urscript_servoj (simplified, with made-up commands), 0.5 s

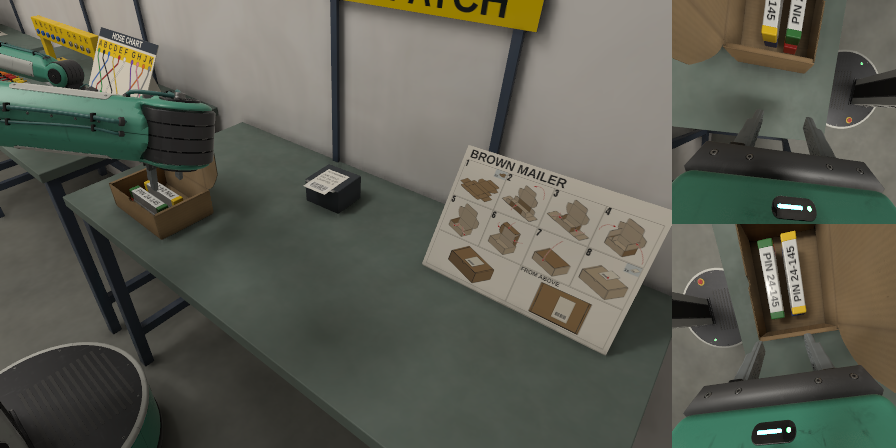R joints 80 51 -102 119 80 -61 -23, 474 -158 159, 0 28 -96, 100 3 1, 59. L joints 61 59 -84 120 78 -63 -30, 456 192 139, 0 -35 -94, -100 -1 0, 60. Torso joints 727. Base. Camera 34 -1159 758, 58 56 -59, 68 -73 -1
right: servoj([1.3991, 0.8816, -1.7857, 2.0735, 1.3984, -1.0574, -0.3977])
right: rq_move(119)
left: servoj([1.0599, 1.0216, -1.4639, 2.0978, 1.3535, -1.1034, -0.5267])
left: rq_move(116)
set_torso([0.727])
set_base([0.000, 0.000, 0.0000])

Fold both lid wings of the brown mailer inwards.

right: servoj([1.3187, 1.1276, -1.5993, 1.8120, 1.9859, -0.9928, -1.1351])
left: servoj([1.0697, 1.0159, -1.3058, 1.8709, 1.7657, -1.0360, -0.8872])
set_base([0.000, 0.000, -0.0003])
